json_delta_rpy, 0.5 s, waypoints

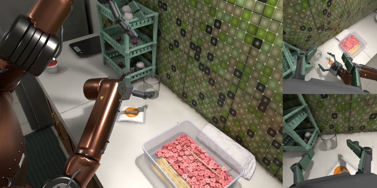R 537 480 95, 40 76 -52, 88 -47 0, 125. L 536 431 404, 59 6 -80, -6 -99 -12, 100. Camera 694 -318 762, -14 74 -65, 98 19 0

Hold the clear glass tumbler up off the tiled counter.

{"right": {"position": {"x": 22.0, "y": 44.2, "z": -22.5}, "grip": 0.73}, "left": {"position": {"x": -0.1, "y": 0.0, "z": -0.1}}}
